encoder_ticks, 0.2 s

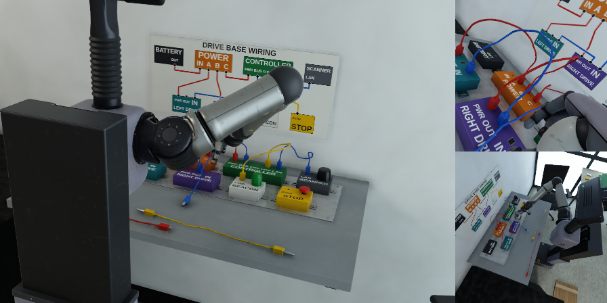R joints 137 47 19 118 30 0 -77, 487 -104 124, 0 36 -93, 90 40 15, 16, tips 12 19 104, 13 59 105, 5 37 62, -8 34 55. Torso joints 775. Base. Camera -863 -573 735, 88 28 -38, 32 -95 5
3604,2582,2264,3386,2391,2052,1168,16,12,19,104,13,59,105,5,37,62,-8,34,55,775,0,0,2048

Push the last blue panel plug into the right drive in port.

3583,2555,2253,3352,2344,1856,1114,16,13,19,104,13,59,105,5,37,62,-8,34,55,775,0,0,2048
